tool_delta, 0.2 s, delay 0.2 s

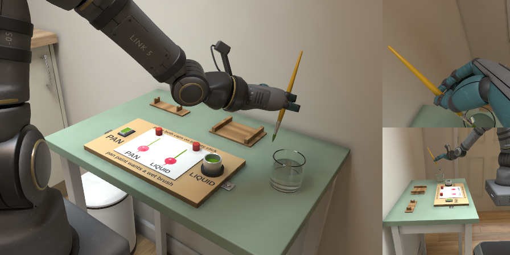R 188 269 621, 55 41 73, 80 -1 -60, 4, tips 13 34 105, 17 50 106, 4 51 105. Base. Camera 1248, 0 47 88, 100 -1 0

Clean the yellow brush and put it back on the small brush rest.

R493538504500502500496t501515494i500491497m500494498 B500500500
